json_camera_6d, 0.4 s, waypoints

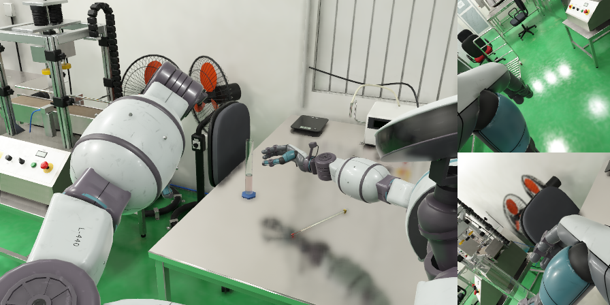R 153 22 1808, -97 17 15, 6 -43 90, 63, tips 22 16 153, 30 100 155, 6 99 155. L -191 66 951, 1 91 42, 90 18 -40, 119, tips 22 14 152, 30 -130 154, 6 -130 154. Camera 957, -1 -91 -42
{"right": {"position": [0.153, 0.022, 1.808], "rotation": [-0.219, -0.887, -0.406, 0.065, -0.429, 0.901], "gripper": 0.063, "thumb": [0.022, 0.016, 0.153], "index": [0.030, 0.100, 0.155], "middle": [0.006, 0.099, 0.155]}, "left": {"position": [-0.191, 0.066, 0.951], "rotation": [0.440, -0.381, 0.813, 0.898, 0.180, -0.402], "gripper": 0.119, "thumb": [0.022, 0.014, 0.152], "index": [0.030, -0.130, 0.154], "middle": [0.006, -0.130, 0.154]}}

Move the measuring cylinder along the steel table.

{"right": {"position": [0.101, 0.022, 1.811], "rotation": [-0.221, -0.886, -0.407, 0.066, -0.430, 0.900], "gripper": 0.049, "thumb": [0.022, 0.023, 0.153], "index": [0.030, 0.091, 0.155], "middle": [0.006, 0.091, 0.155]}, "left": {"position": [-0.192, 0.066, 0.951], "rotation": [0.440, -0.382, 0.813, 0.898, 0.180, -0.402], "gripper": 0.119, "thumb": [0.022, 0.014, 0.152], "index": [0.030, -0.130, 0.154], "middle": [0.006, -0.130, 0.154]}}
